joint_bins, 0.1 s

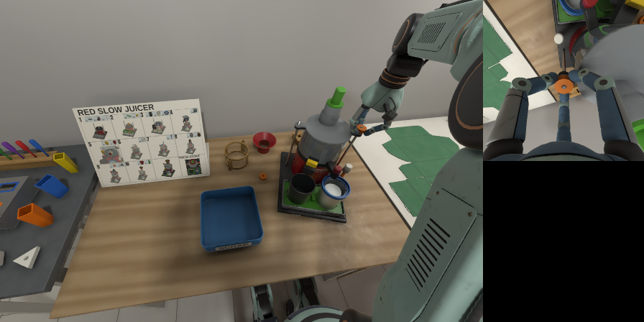R joints 28 15 81 5 73 -66, 448 -232 252, 0 0 -100, 81 59 0, 23, tips 0 -18 147, 19 7 147, -16 11 147. Torso joints 160. Base. Head -8 51. Camera 57 199 644, 62 -9 -78, -14 -99 0

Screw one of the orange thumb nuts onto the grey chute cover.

128 128 128 127 127 113 14 128 128 128 127 129 127 129 127 127 128 128 128 128 128 128
